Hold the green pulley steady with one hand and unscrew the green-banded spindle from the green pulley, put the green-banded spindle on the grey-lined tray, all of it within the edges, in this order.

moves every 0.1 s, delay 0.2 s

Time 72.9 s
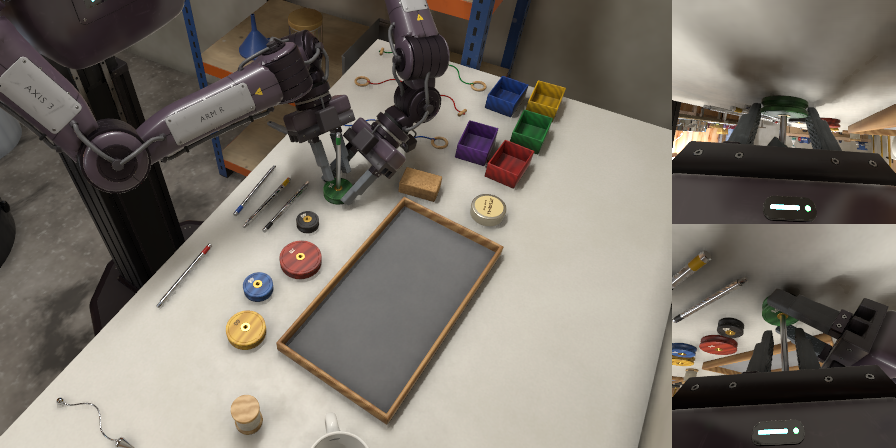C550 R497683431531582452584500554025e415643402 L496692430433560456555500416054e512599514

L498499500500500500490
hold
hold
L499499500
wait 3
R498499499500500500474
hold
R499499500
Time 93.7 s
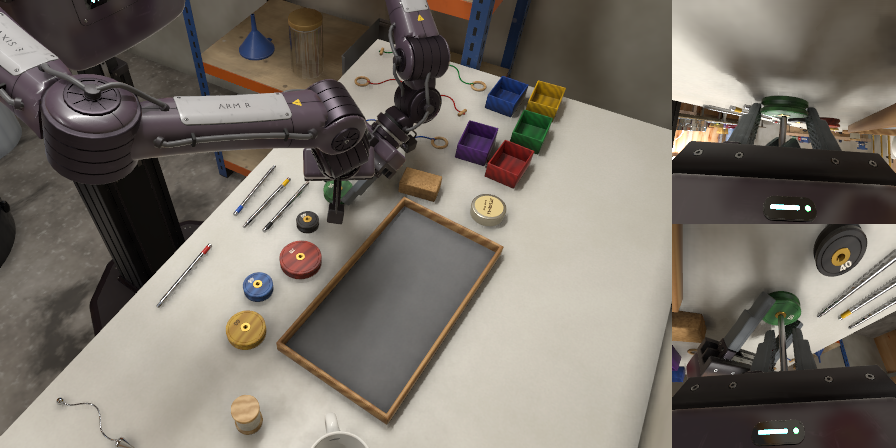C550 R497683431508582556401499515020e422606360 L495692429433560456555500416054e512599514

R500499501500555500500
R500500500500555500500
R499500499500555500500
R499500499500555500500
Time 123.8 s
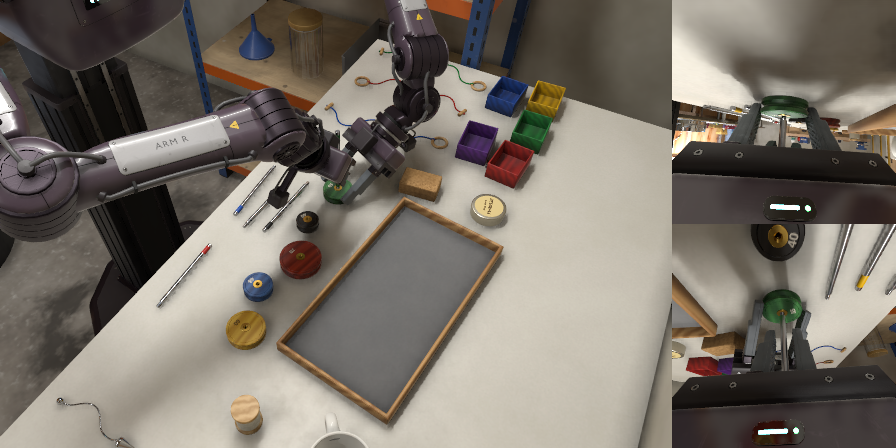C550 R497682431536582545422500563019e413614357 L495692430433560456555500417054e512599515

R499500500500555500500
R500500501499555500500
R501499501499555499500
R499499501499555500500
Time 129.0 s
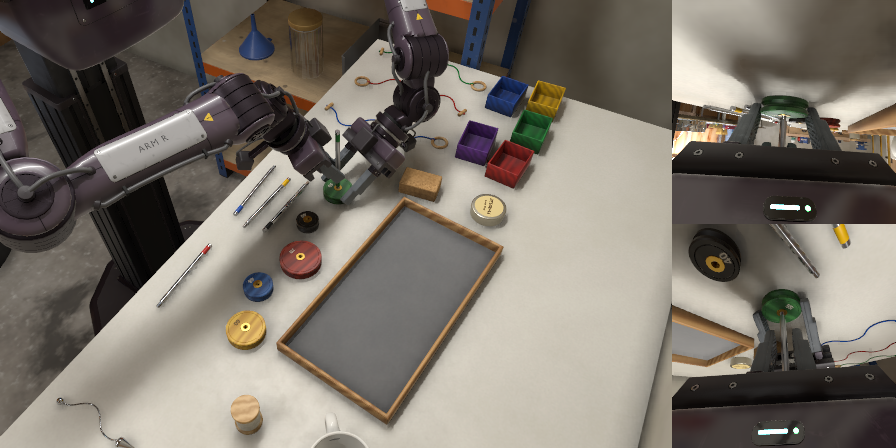C550 R497682431556582509486499599019e411628366 L495692430433560456555500417054e512599515

R499500501499555500500
R497500501499549501500
R496500501499538501480
R498500500499523500500
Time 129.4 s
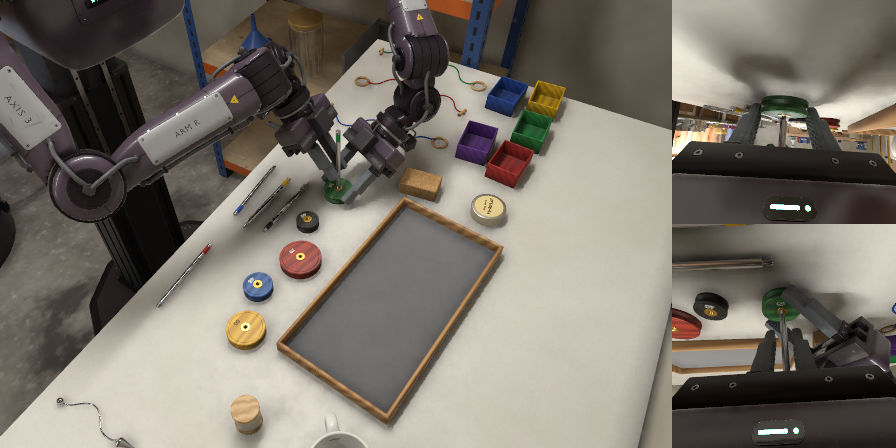C550 R497682431544583464564499577019e412644396 L495692430433560456555500417054e512599515

R499500500499509500500
hold
hold
hold
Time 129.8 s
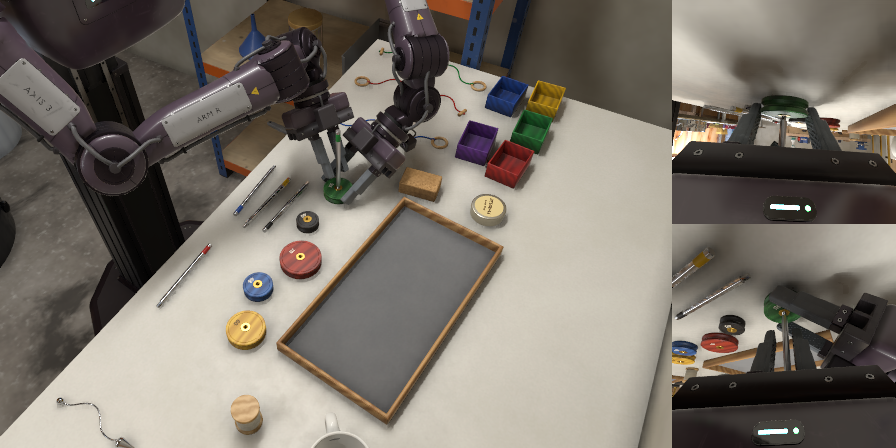C550 R497682431531582452584500554019e414644402 L495692430433560456555500417054e512599515

hold
R498500500500493500500
R499500500500482500500
R499499500500470500500
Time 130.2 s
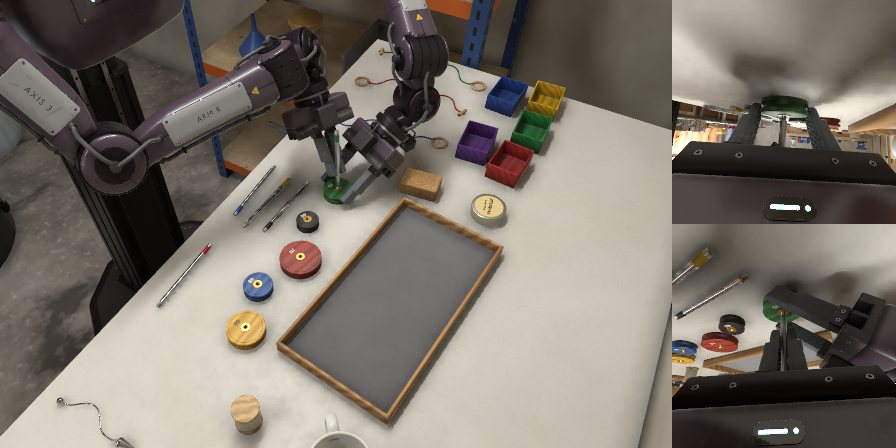C550 R497682431532582452583500556007e414644400 L495692430433560456555500417054e512599515

R499499499500459500500
R499499500500453500500
R499499500499452500500
R499500500499452500500
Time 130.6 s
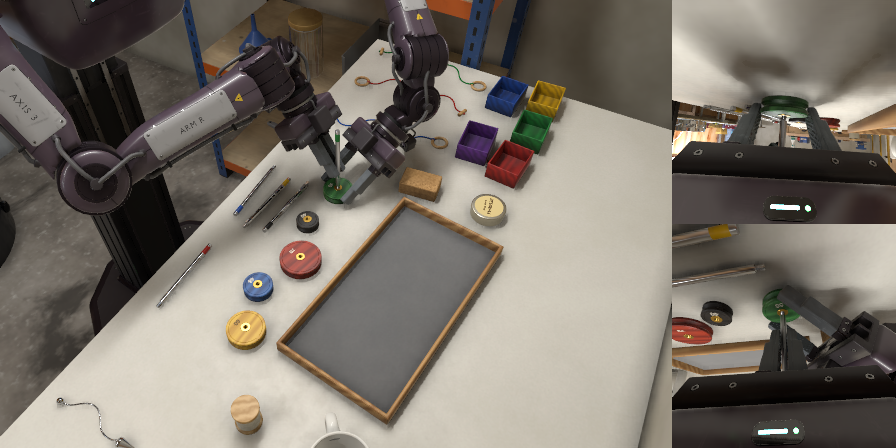C550 R497682431552582475544499590007e411638380 L495692430434560455556500417054e512599515

R498500500500453501500
R498500501500452500500
R498500501499452500500
R499500501499452500500
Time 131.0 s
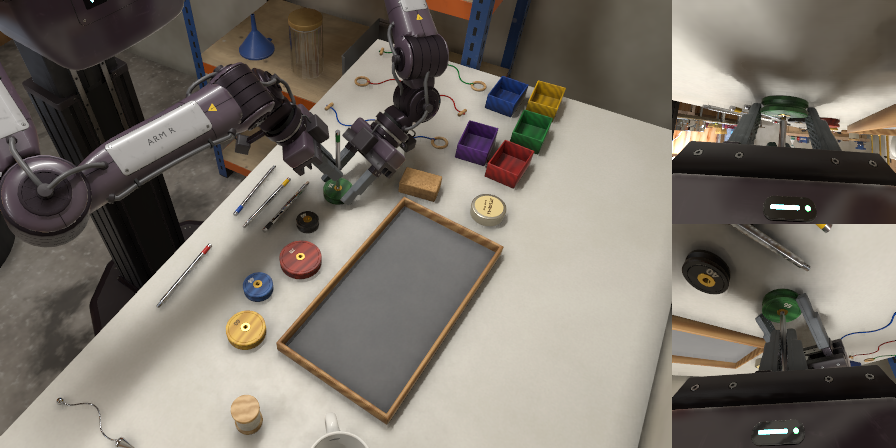C550 R497682431555582517472499596007e409620358 L495692430433560456556500417054e512599515

R499500501500452500500
R499500501500453500500
R498500501500453499500e542471519
R498500501499453499500
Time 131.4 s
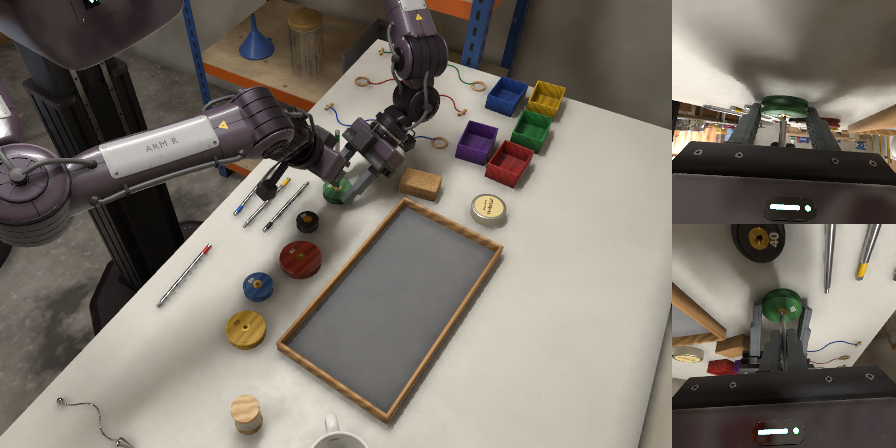C550 R497682431533582547419499559007e413613356 L495692430433560456556500417054e512599515

R497501501499453500500
R497501501500459500500
R498501501499468500500
R498500500499478499513
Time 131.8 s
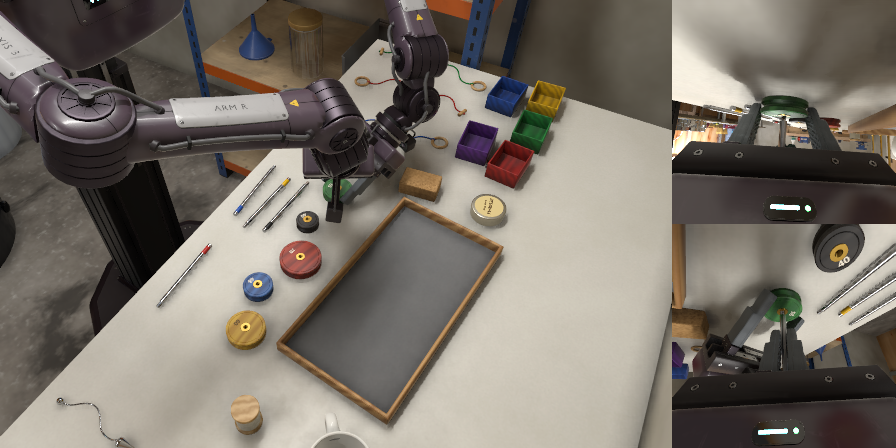C550 R497682431493581558401499490007e433599370 L495692430433560456555500417054e512599515

R499499500499488499500
R498499500499495499500
hold
hold
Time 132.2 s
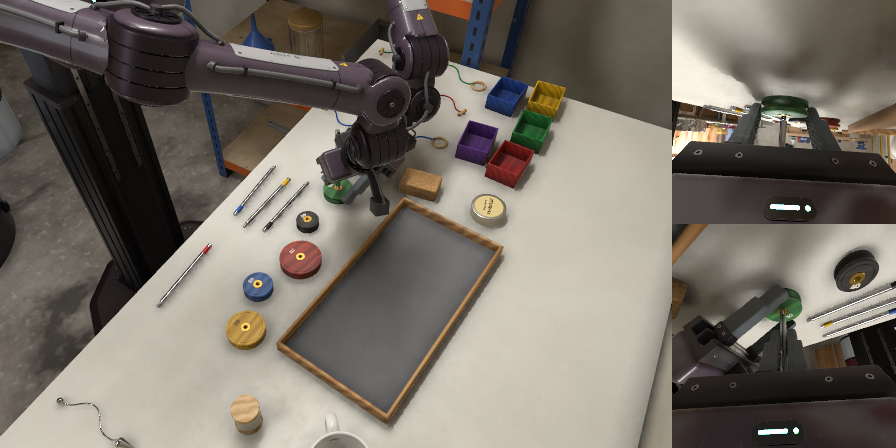C550 R497682431474581552411500455020e444593390 L496692430434560456556500417054e512599515

hold
hold
hold
hold
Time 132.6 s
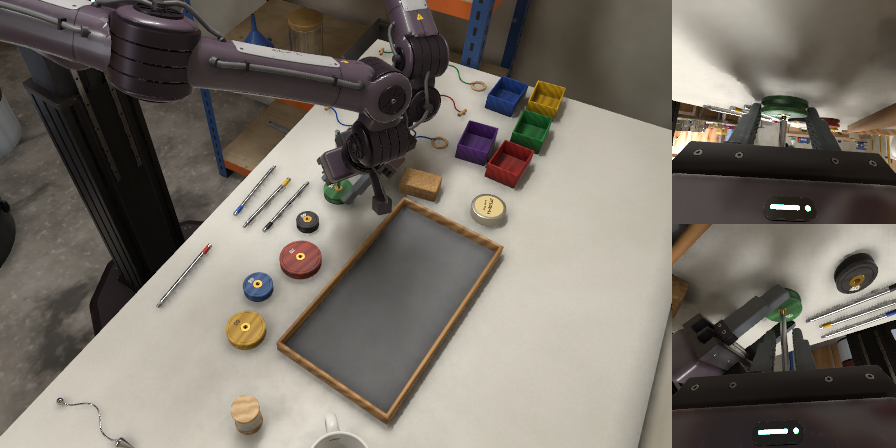C550 R497682431474582551411500455020e444593390 L496692430434560456555500417054e512599515

hold
hold
Re501506509
R496500500500503500500
R496501501500514501500
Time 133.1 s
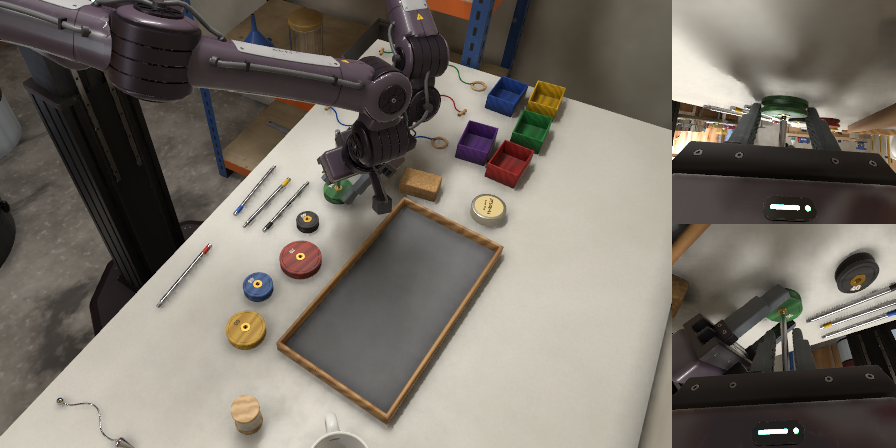C550 R497682431474582551411500455020e445594391 L495692430433560456555500417054e512599515

R496501500500525500500e473517447
R497499499500534499500
R499497499500540499500
R500498500500544500500
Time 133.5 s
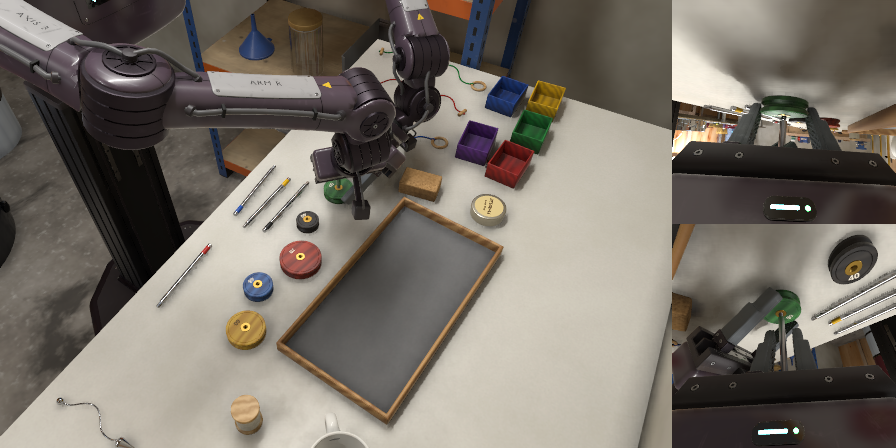C550 R497683431493582557401500488020e433601371 L495692430433560456555500417054e512599515

R500498501501548500500
R500499501500552499500
R499499500500555500500
R499499500500555500500
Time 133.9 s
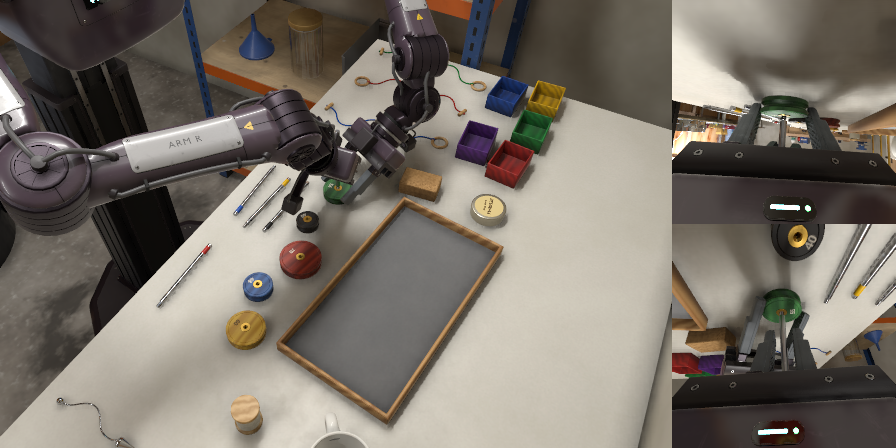C550 R497682431528582550413500549020e417613359 L495692430433560456555500417054e512599515

R499500500500555500500
R499500500500555500500
R500500500499555500500
R500499501499555499500
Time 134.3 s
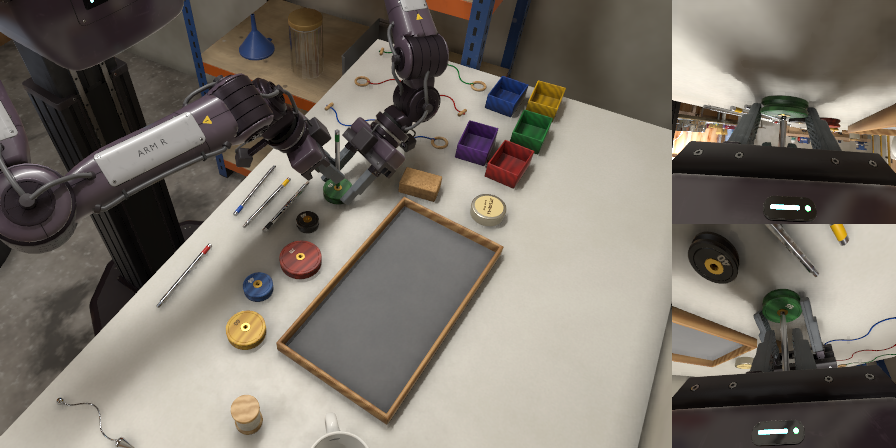C550 R497682431556582506490499600020e408629365 L495692430433560456555500417054e512599515

R499500501499555500500
R498500501499551501500
R497500501499541500500
R498499501499528500480
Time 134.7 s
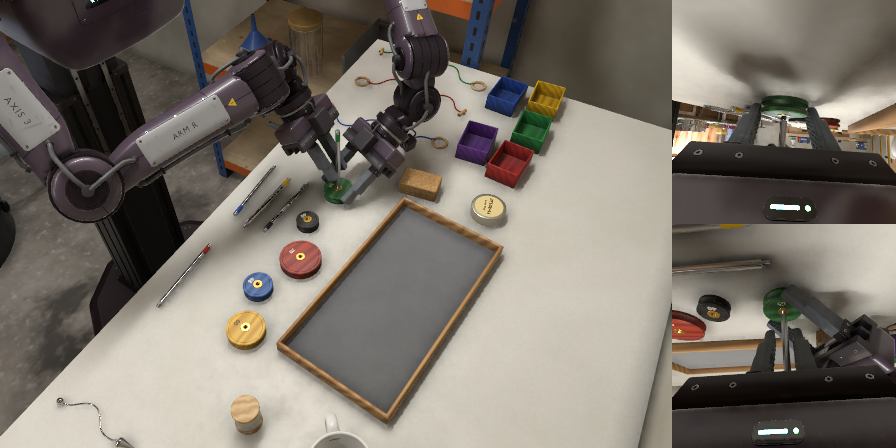C550 R497682431546583467560499580020e410642387 L495692430433560456555500417054e512599515

R498499501499514500500
hold
R499500500
hold
